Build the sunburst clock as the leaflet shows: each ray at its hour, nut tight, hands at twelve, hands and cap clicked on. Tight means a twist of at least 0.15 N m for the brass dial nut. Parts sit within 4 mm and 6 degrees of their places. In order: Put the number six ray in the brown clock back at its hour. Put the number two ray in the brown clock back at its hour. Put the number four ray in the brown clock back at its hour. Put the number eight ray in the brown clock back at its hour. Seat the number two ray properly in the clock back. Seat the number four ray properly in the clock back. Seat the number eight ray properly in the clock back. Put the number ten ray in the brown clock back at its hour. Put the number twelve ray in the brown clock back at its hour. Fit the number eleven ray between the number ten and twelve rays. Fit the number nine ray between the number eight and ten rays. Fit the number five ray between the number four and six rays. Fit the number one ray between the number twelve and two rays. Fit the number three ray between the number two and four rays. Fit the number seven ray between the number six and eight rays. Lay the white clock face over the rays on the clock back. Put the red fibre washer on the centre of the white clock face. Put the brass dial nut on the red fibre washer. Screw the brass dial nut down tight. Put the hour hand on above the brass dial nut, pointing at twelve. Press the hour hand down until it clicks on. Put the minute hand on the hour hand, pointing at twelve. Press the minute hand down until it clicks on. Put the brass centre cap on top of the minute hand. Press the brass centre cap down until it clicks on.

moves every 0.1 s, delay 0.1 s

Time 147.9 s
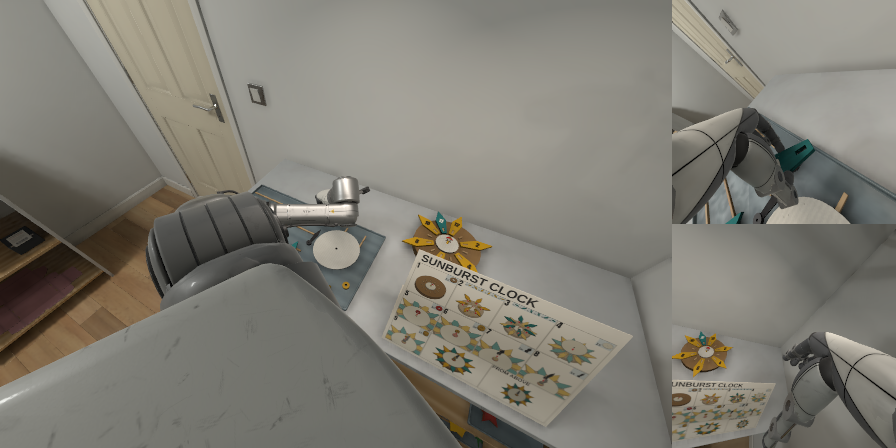C549 R586535284500600500585500552104t509490633i525612635m507613635r489613631e619488202 L498670410498600499555500416018t516474622i518427623m507453571r489456563e434606350 E559550

L562493490499527501500
L563495490499527501500
L563497490500528501500
L564498489500528500500t500495499m500499499r500499499e536498512
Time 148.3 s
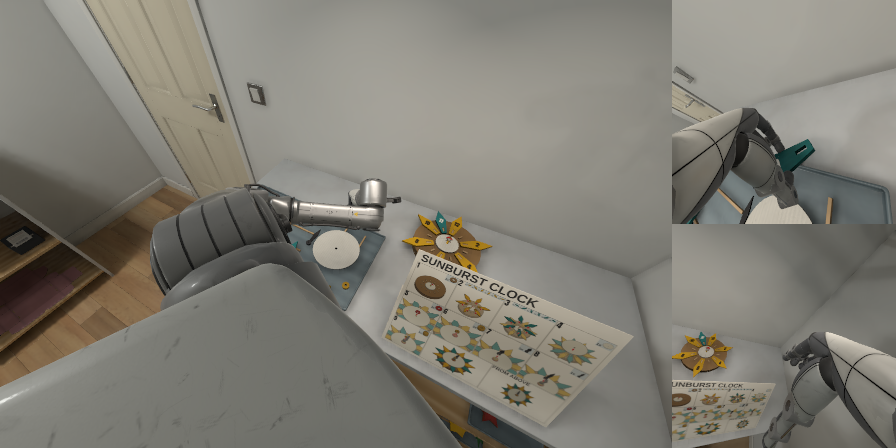C549 R586535284500600500585500552104t509490633i525612635m507613635r489613631e618488202 L526667406494600499518500402018t516474622i518427623m507453570r489455562e447607356 E559550

L564499489500527500500e538497511
L564499490500527500500e540499509
L564501489500526500500e542500506
L563502489501525500500
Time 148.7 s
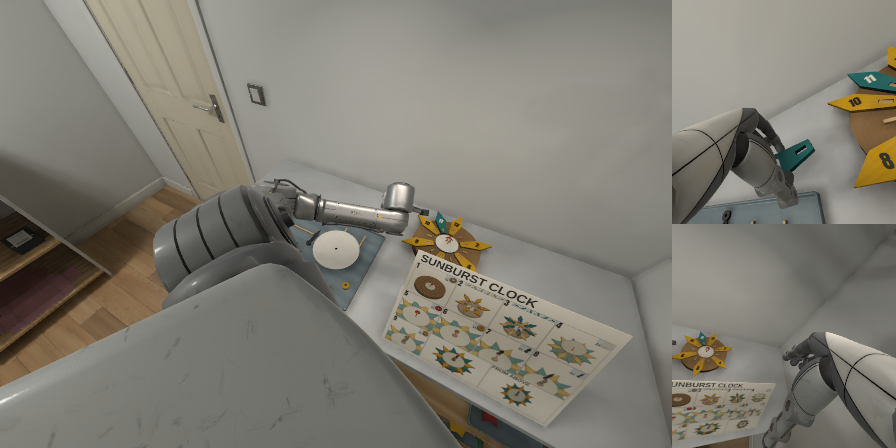C549 R586535284500600500585500552104t509490633i525612635m507613635r489613631e618488202 L553668402492600502477500403018t516474622i518427623m507452569r489454561e464606361 E559550

L559506490501523500500
L551512491501520500500
L535515493501513500500
L518515495500507499500
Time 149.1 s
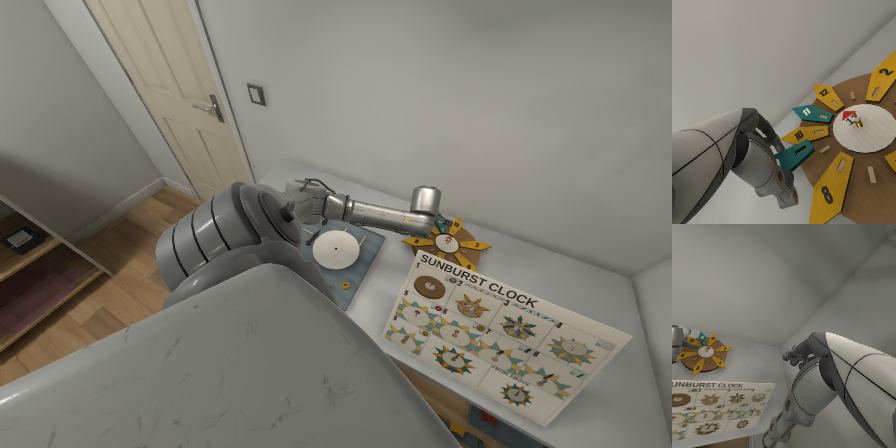C549 R585535284500600500585500552104t509490633i525612635m507613635r489613631e618488202 L578671399491599505446499416018t516474622i518427623m507452569r489454561e482607361 E559550

L506509497
hold
hold
hold
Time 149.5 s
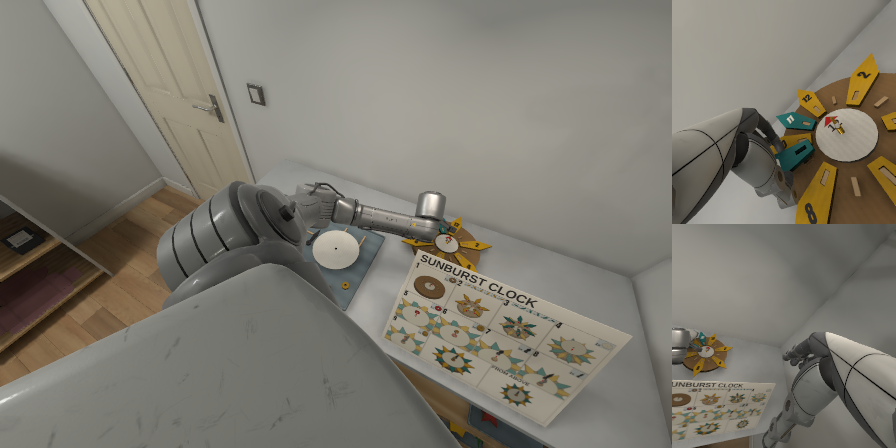C549 R585535284500600500585500552104t509490633i525612635m507613635r489613631e618488202 L583676398491599506441499420018t516474622i518427623m507452569r489454561e486608359 E559550

L497502497500498503500
L495505495500497506500
L496503495500497504500
L498501497
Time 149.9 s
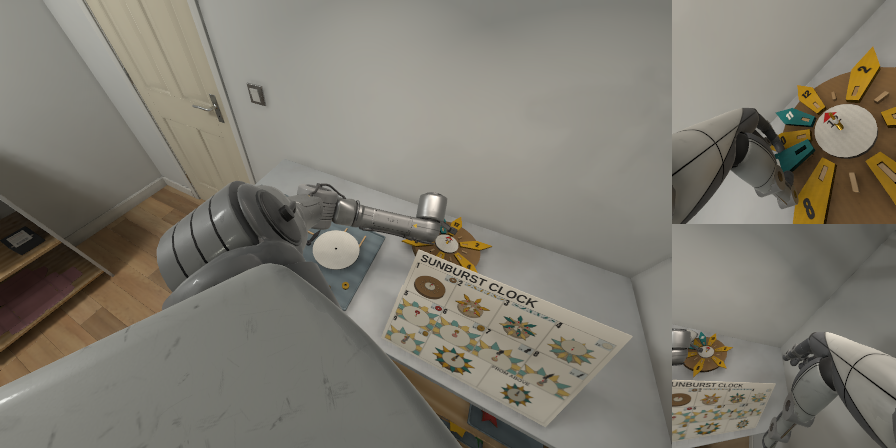C549 R585535284500600500585500552104t509490633i525612635m507613635r489613631e618488202 L582677397487599505443497418018t516474622i518427623m507452569r489454561e487608359 E559550

L499503498
L499505499
L499506499
L500506499
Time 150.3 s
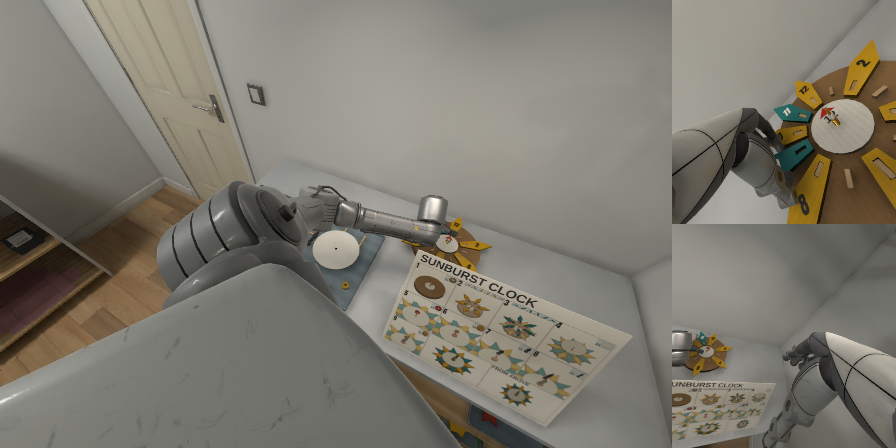C549 R585535284500600500585500552104t509490633i525612635m507613635r489613631e618488202 L582679397486599505444496417018t516474622i518427623m507452569r489454561e488609358 E559550

L500503498
hold
hold
hold
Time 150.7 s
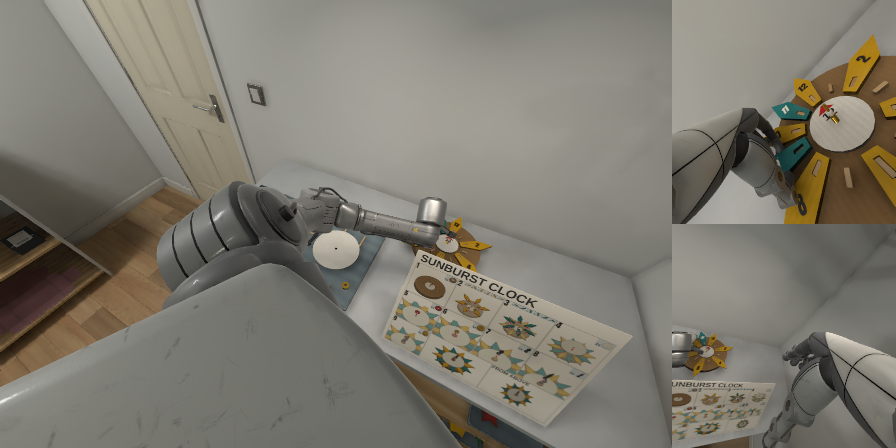C549 R585535284500600500585500552104t509490633i525612635m507613635r489613631e618488202 L582680397486599505444497417018t516474622i518427623m507452569r489454561e488610358 E559550

hold
L500501498
hold
L500501499
L501501500
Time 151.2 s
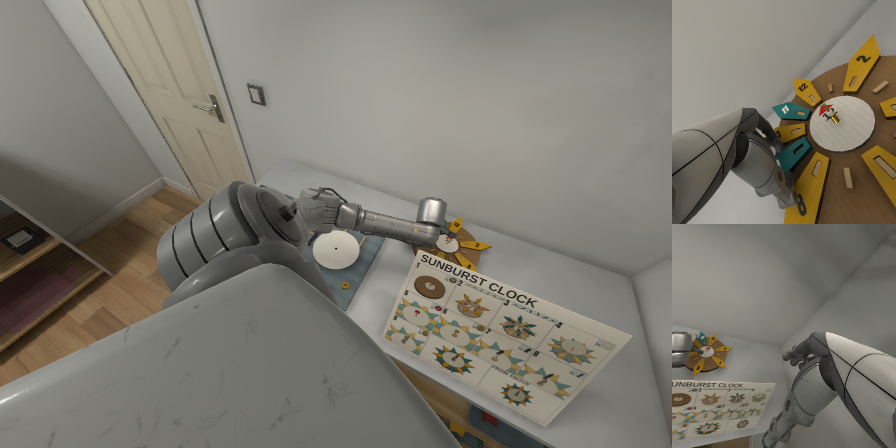C549 R585535284500600500585500552104t509490633i525612635m507613635r489613631e618488203 L582681397486599505444497417018t516474622i518427623m507452569r489454561e488610358 E559550

L500501500
L499501499
L498501498
L498501497
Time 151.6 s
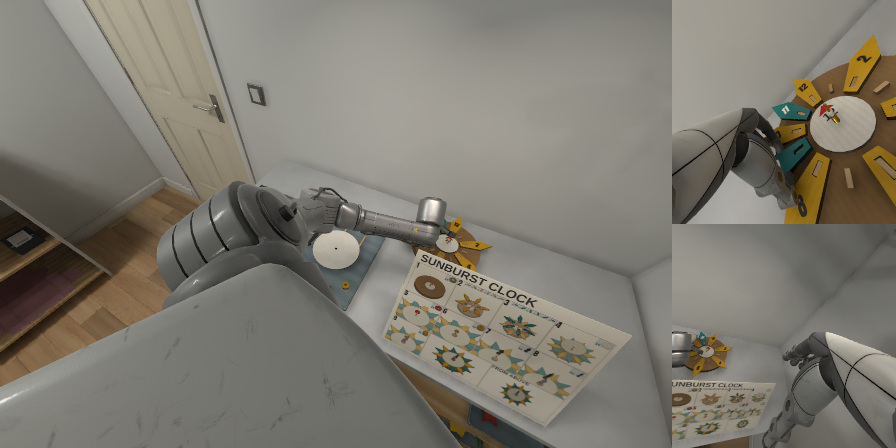C549 R585535284500600500585500552104t509490633i525612635m507613635r489613631e618488203 L582681397487599506444497417018t516474622i518428622m507452569r489454561e488610358 E559550

L498501496
L499500496
L500500497
L501500498t500495499
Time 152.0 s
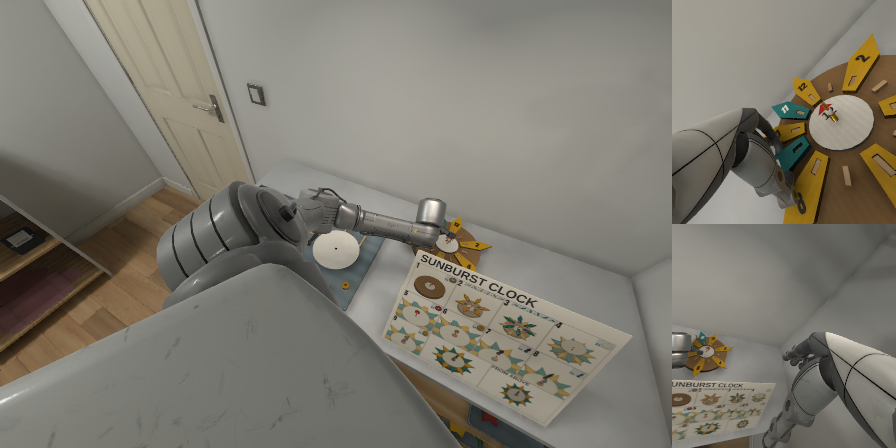C549 R585535284500600500585500552104t509490633i525612635m507613635r489613631e618488202 L581681396486599505444497417018t516473622i518427623m507452569r489454561e488610357 E559550

L502500498t500495499
L502500499t500495499e507497502
L501500499t500495499
L500500499t500495499
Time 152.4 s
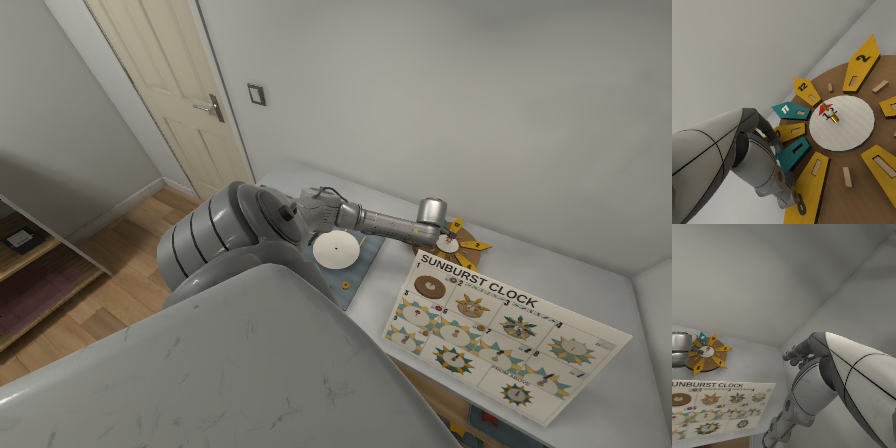C549 R585535284500600500585500552104t509490633i525612635m507613635r489613631e618488203 L582681397486599506444497417018t516474622i518427623m507452569r489454561e489610358 E559550

Lt500495499
Lt500495499
Lt500495499
Lt500495499
Lt500496500i501503500
Lt500499500i500501500
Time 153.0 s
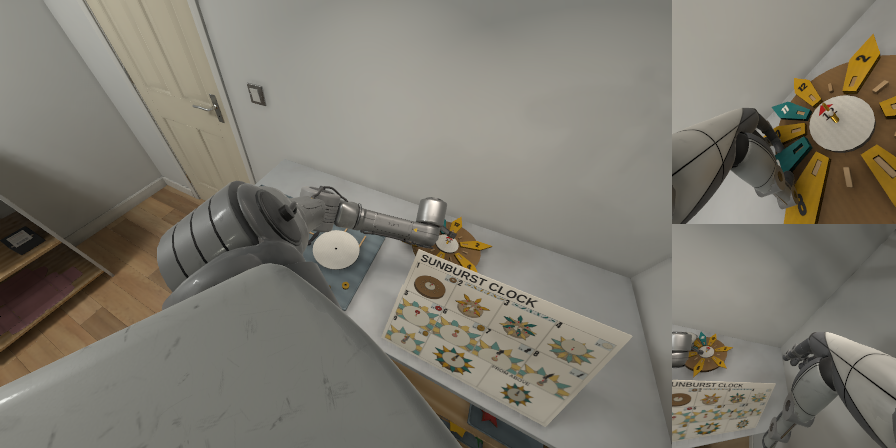C549 R585535284500600500585500552104t509490633i525612635m507613635r489613631e618488203 L582681397486599505444497417018t516474622i518427623m507452569r489454561e488609358 E559550

Lt500501500i500499500
hold
Lt500501500i500499500
Li500498500
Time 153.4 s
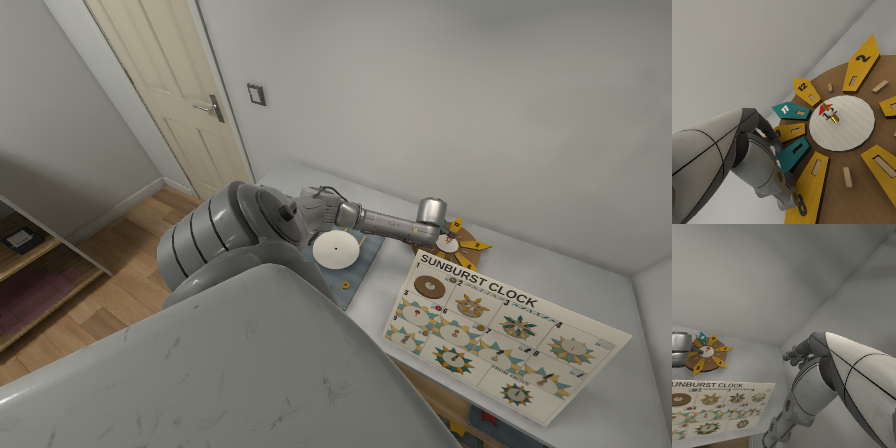C549 R585535284500600500585500552104t509490633i525612635m507613635r489613631e618488203 L582681397486599505444497417020t515475622i518427622m507452569r489454561e488609358 E559550

Lt499503499i499496500
Li499495501
Lt499503500i499495501
hold
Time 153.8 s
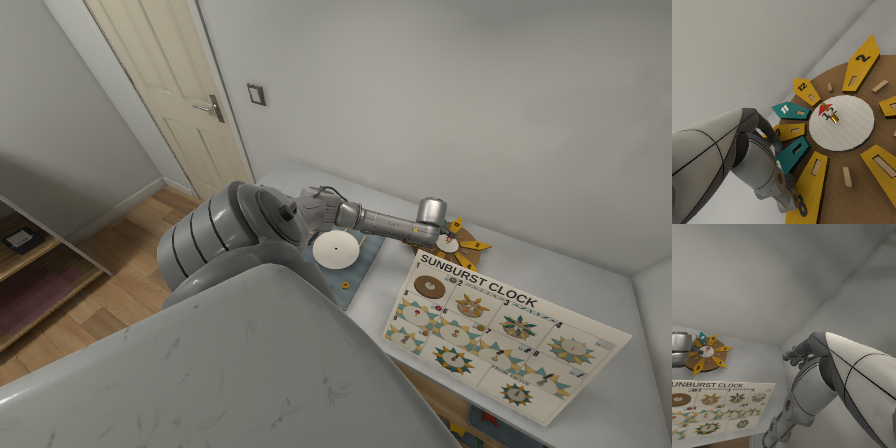C549 R585535284500600500585500552104t509490633i525612635m507613635r489613631e618488203 L582681397486599505444497417023t515477621i517425622m507452569r489454561e488609358 E559550

Li499496501
L499498499t499503501i499496501
L499496499
L500492499i500497500
L500487498t500501500i500498500
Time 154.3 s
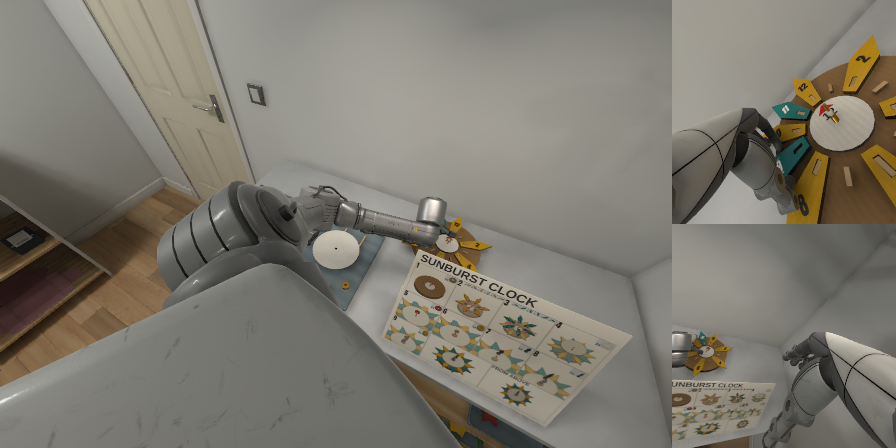C549 R585535284500600500585500552104t509490633i525612635m507613635r489613631e618488202 L582680397486599505444496417027t515479622i517421623m507452569r489454561e488609358 E559550

L499484498t500499500i500501500m500500502r500501502
L499484499i500501500m500501506r500501505
L500490499t500498500m500500506r500501506
Lm500500506r500501506
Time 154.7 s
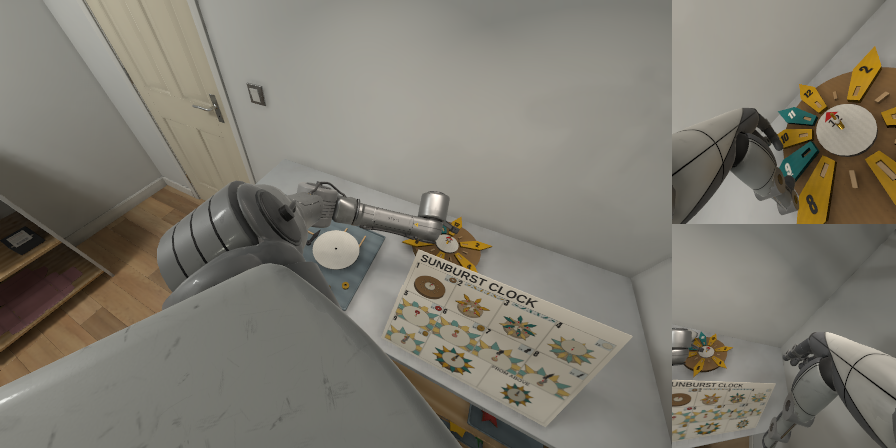C549 R585535284500600500585500552104t509490633i525612635m507613635r489613631e618488202 L582674397486599505444497417026t515479622i517421623m507453573r489455565e487607360 E559550

Lm500500505r500501505
Li500500501
L500498498t500498500i500501501m500500503r500500502
L504498495499500496500t500499499m500500501
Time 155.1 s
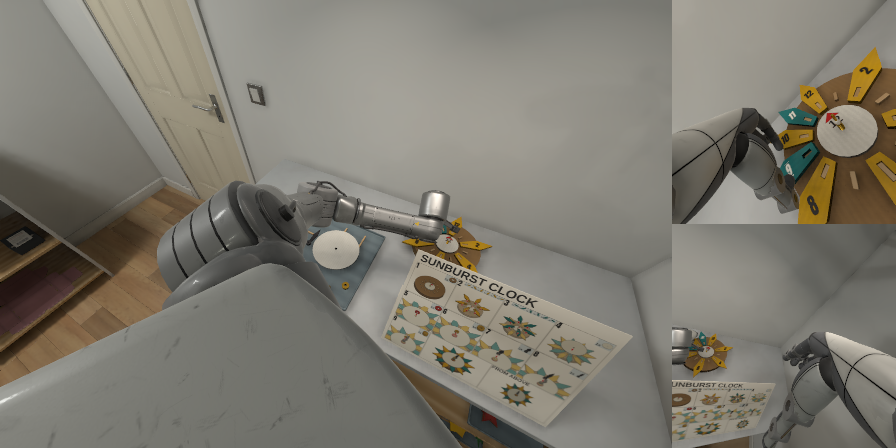C549 R585535284500600500585500552104t509490633i525612635m507613635r489613631e618488202 L582674397486599505444496417025t515478622i517421623m507453579r489457571e487607360 E559550

L508500491497500492500t500496499i500504499m500500499r500500499
L508506490496500491500t500499500i500502500m499500500r500501500
L507510492497500492500t500499500r500501500
L504510495499500495500t500496500i501504499m500500499r500500499
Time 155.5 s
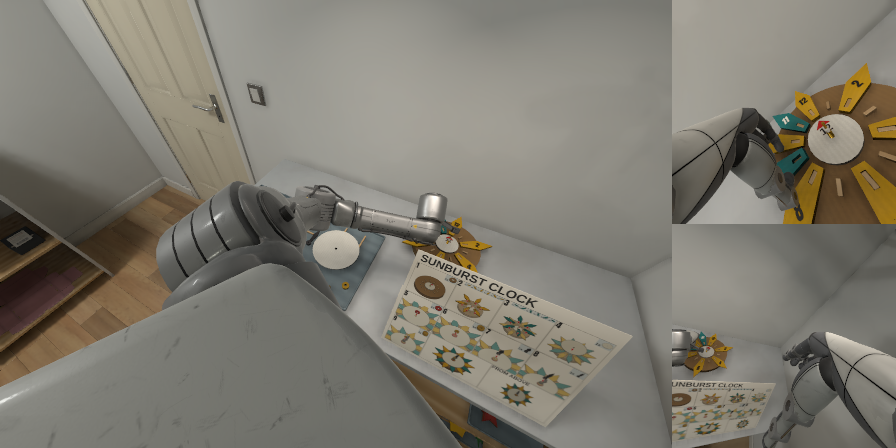C549 R585535284500600500585500552104t509490633i525612635m507613635r489613631e618488202 L585676394496600501444499417021t515475622i517424624m506453580r489457571e486609359 E559550

L501508498t500499500i500501500m501500500r500499500
L500504499
Lm500500501r500500501
Li500499500
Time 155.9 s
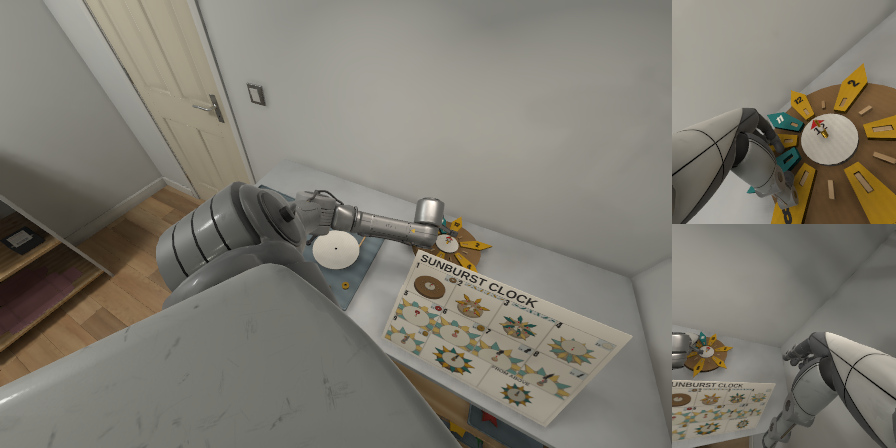C549 R585535284500600500585500552104t509490633i525612635m507613635r489613631e618488202 L586679393499600500444500417019t516474622i517425624m507453580r489457571e485611357 E559550

hold
Lt500499500i500502500
Lt501495500i501505500
hold
Lt501495500i501505500
Lt501496500i500505500
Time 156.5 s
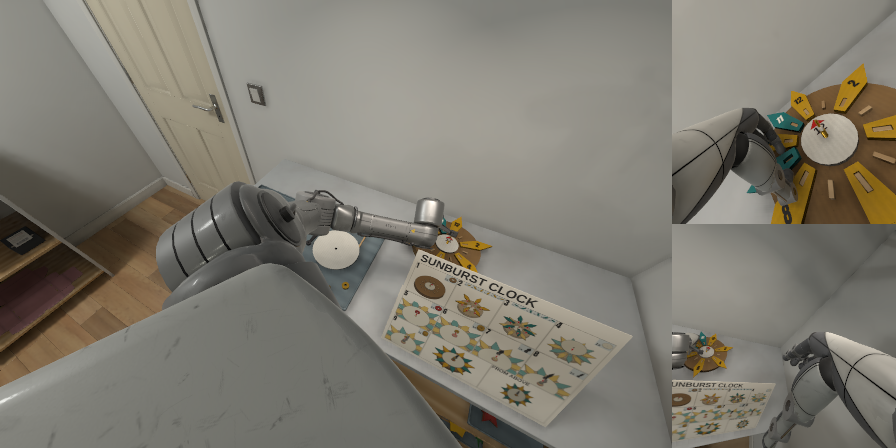C549 R585535284500600500585500552104t509490633i525612635m507613635r489613631e618488202 L586679393499600500444500417013t516470622i518429624m507453580r489457571e485612357 E559550

Lt501496500i500502500
Lt500498500i500502499
Lt500496499i501505498m500500497r500500497
hold
